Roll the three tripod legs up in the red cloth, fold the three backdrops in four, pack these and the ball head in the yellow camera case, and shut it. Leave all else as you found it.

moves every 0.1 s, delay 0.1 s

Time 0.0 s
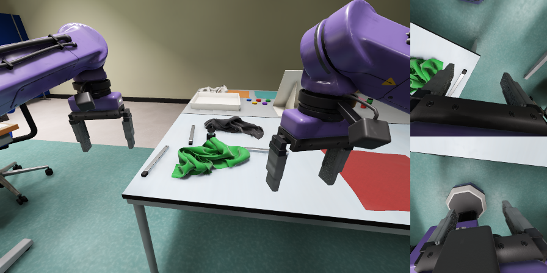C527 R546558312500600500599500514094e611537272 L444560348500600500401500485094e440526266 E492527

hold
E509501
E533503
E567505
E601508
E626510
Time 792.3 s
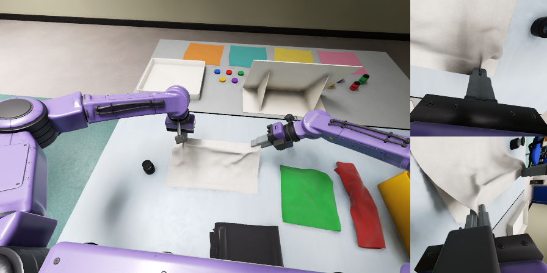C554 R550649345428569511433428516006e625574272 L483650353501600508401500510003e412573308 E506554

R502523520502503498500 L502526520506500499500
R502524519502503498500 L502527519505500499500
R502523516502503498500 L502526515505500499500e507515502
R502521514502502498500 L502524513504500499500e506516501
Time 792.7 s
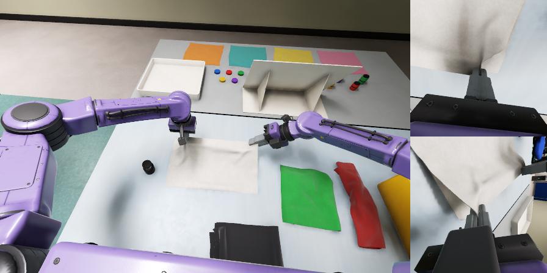C554 R550657352430570514432428517006e621578277 L484658360501599513401500510003e415577309 E506554

R501516510 L501519509504500499500
R501511506501501499500 L501513506
R500506503501501499500
hold
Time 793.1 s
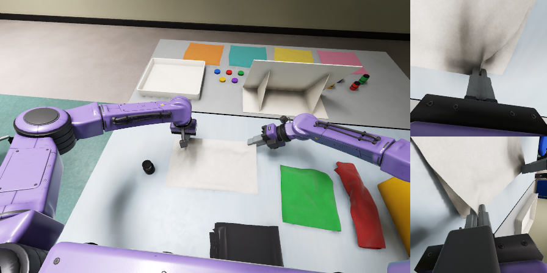C554 R551662355431570517432429517006e618582279 L484664363502599517401501510003e417581310 E506554

hold
hold
hold
hold
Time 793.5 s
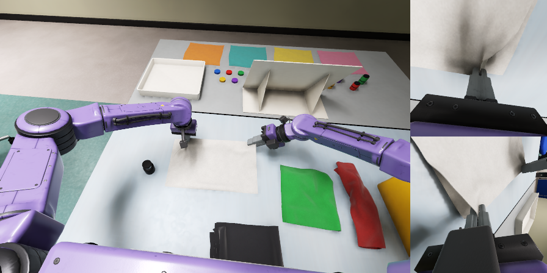C554 R551662355432571517431429517006e618582279 L484665363502598517401501510003e417582310 E506554

hold
hold
hold
hold
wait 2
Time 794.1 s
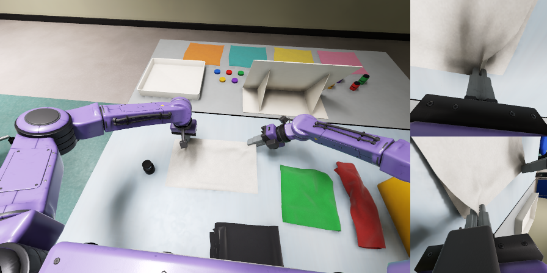C554 R551662355431571517431429517006e618582279 L484665363502598517401501510003e417582310 E506554

hold
hold
hold
hold
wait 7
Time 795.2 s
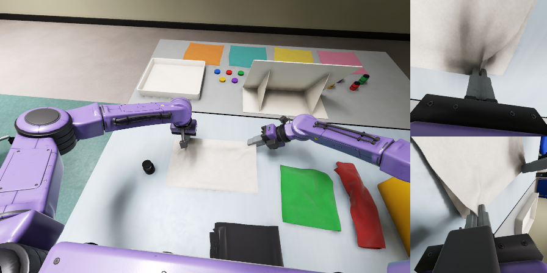C554 R551662355432571517431429517005e618582279 L484665363502598517401501510003e417582310 E506554

hold
hold
hold
hold
hold
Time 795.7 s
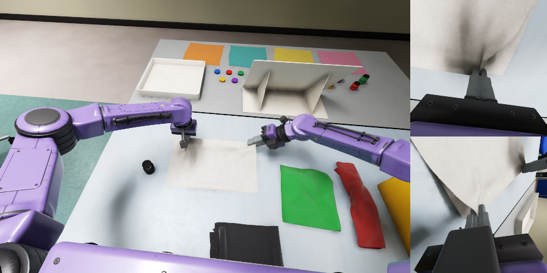C554 R551662355431571517431429517005e618582279 L484665363502598517401501510003e417582310 E506554

hold
hold
hold
hold
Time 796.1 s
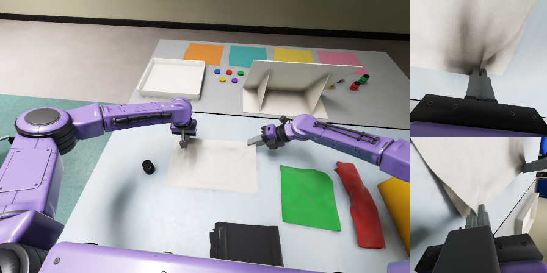C554 R551662355432571517431429517005e618582279 L484665363502598517401501510003e417582310 E506554

hold
hold
hold
hold
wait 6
